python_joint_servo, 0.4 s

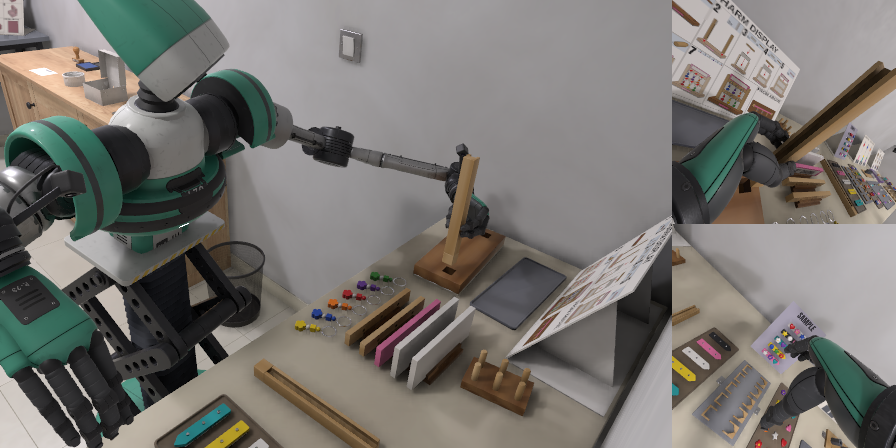R joints 10 75 39 115 80 -98 15, 415 -435 317, 0 0 -100, 100 0 0, 96, tips 15 -12 123, 21 106 124, 4 106 125, -13 107 122, -28 104 102. L joints 39 57 -21 57 142 -76 -9, 544 379 157, -11 -98 -18, -99 12 -1, 20, tips 15 -29 124, 24 -65 125, 6 -65 125, -10 -43 56, -22 -41 51. Torso joints 228. Base. Camera 793 -609 738, -42 74 -52, 85 53 6
right.servo_j([0.174, 1.307, 0.678, 2.008, 1.396, -1.702, 0.266])
right.gripper.move(0.096)
right.move_thumb(0.015, -0.012, 0.123)
right.move_index(0.021, 0.106, 0.124)
right.move_middle(0.004, 0.106, 0.125)
right.move_ring(-0.013, 0.107, 0.122)
right.move_little(-0.028, 0.104, 0.102)
left.servo_j([0.673, 1.001, -0.362, 0.991, 2.487, -1.332, -0.164])
left.gripper.move(0.020)
left.move_thumb(0.015, -0.029, 0.124)
left.move_index(0.024, -0.065, 0.125)
left.move_middle(0.006, -0.065, 0.125)
left.move_ring(-0.010, -0.043, 0.056)
left.move_little(-0.022, -0.041, 0.051)
torso.move(0.228)
base.move(0.000, 0.000, 0.000)

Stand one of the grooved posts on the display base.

right.servo_j([0.174, 1.306, 0.679, 2.008, 1.395, -1.703, 0.266])
left.servo_j([0.675, 0.975, -0.362, 0.947, 2.477, -1.350, -0.205])
left.gripper.move(0.005)
left.move_thumb(0.017, -0.054, 0.115)
left.move_index(0.022, -0.052, 0.121)
left.move_middle(0.006, -0.053, 0.120)
left.move_little(-0.021, -0.041, 0.051)
